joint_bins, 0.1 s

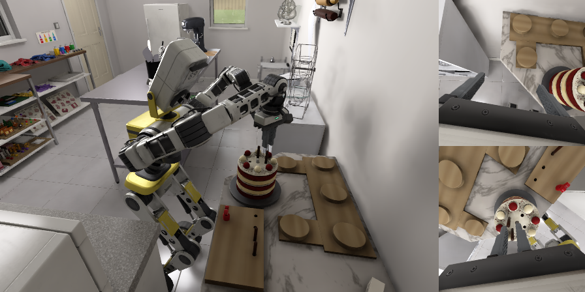R joints 123 5 -95 59 120 -105 -93, 466 -5 238, 0 0 -100, -50 -86 0, 18. L joints 151 67 -115 130 -80 88 64, 374 261 198, 50 4 -87, 9 -100 0, 110. Torso joints 309. Base. Camera 602 -732 676, -35 77 -53, 91 41 0

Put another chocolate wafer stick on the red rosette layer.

128 139 128 134 126 126 123 50 128 129 128 128 128 128 128 255 128 128 128 128
